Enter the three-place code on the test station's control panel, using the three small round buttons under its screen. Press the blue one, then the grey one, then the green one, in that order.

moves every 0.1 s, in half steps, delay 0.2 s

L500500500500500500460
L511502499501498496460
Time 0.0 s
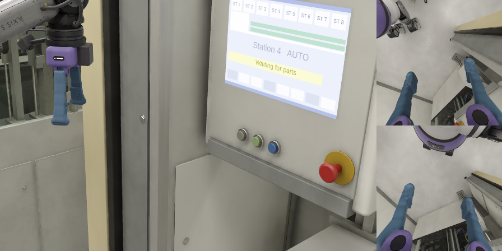C521 R426577363500600500507500600100e388560303 L446583481500600500508500600100e394558428

L529504496502494488460e514502483
L549508494505492481460e524506468
L569512492509490474460e529510459
L576512493508486468460e531512456
L578512494508486468462e527510458
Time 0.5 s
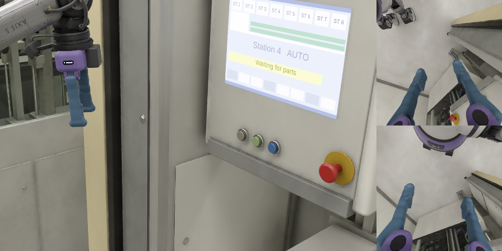C521 R426577363500600500507500600100e388560303 L454584480511599503503496600050e397558425

L576514496508486468500e527512458
L576514496508486468500e523512462
L578512497508486468500
L577512498508488468500
L577514501508488468500
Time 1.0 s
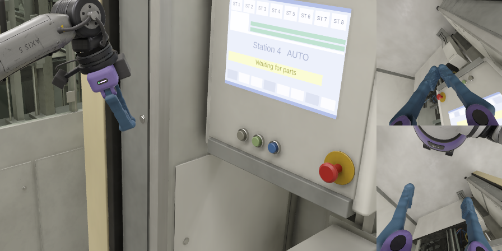C521 R426577363500600500507500600100e388560303 L476588479538591514487490599000e405562414

L577516501508486468500
L577516504508486468500
L576516506508486468500e517512483
L575516510508486468500
L574518511510488466500
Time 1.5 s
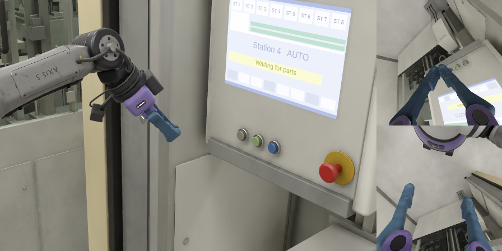C521 R426577363500600500507500600100e388560303 L497592480561575527472489595000e411566407

L572518513510488466500
L571520517508486468500
L570520522508486468500
L569522526508486468500
L562522528507488469500
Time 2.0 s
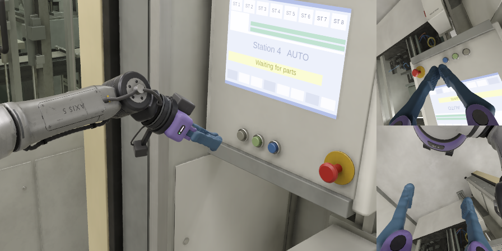C521 R426577363500600500507500600100e388560303 L517597484576551541457493590000e418571404

L552520528507490472500
L541516526508492478500
L529512521506494484500e514512527
L517506514503496490500
L507502504501498496500
